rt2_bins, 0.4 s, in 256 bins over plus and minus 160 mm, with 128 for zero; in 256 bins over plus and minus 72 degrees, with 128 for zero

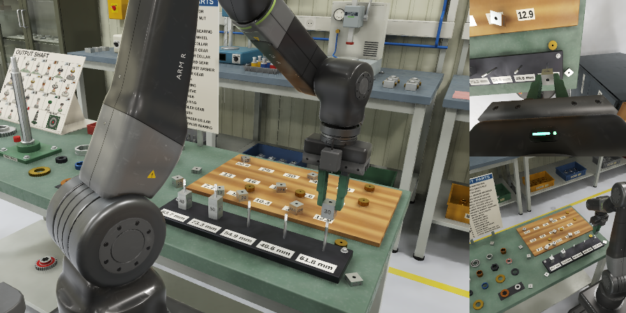R 427 -194 116, 0 0 -100, -1 -100 0, 24. Base. Camera -254 -365 468, 81 45 -37, 50 -87 2

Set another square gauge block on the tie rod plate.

0 128 129 112 128 128 128 255 128 128 128
